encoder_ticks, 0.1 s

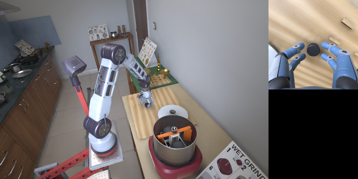R joints -35 27 118 0 34 -82, 674 276 40, 1 0 -100, -47 88 0, 46, tips 18 -31 146, 18 31 146, -18 31 146, -18 -31 146. Torso joints 402. Base. Camera 419 -671 870, 14 81 -56, 96 -25 -12
1644,2360,3394,2044,2434,1111,46,18,-31,146,18,31,146,-18,31,146,-18,-31,146,402,0,0,2048

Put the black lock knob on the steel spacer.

1644,2369,3397,2044,2423,1111,47,18,-31,146,18,32,146,-18,31,146,-18,-30,147,402,0,0,2048
